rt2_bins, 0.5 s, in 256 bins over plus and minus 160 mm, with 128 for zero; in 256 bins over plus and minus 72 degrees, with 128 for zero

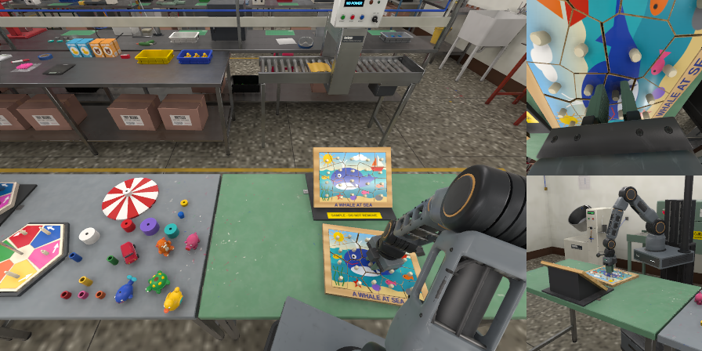R 416 -46 39, 0 0 -100, -85 -53 0, 22. Base. Camera 14 197 776, 63 26 -74, 38 -92 0

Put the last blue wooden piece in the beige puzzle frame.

0 128 136 187 128 128 128 93 128 128 128
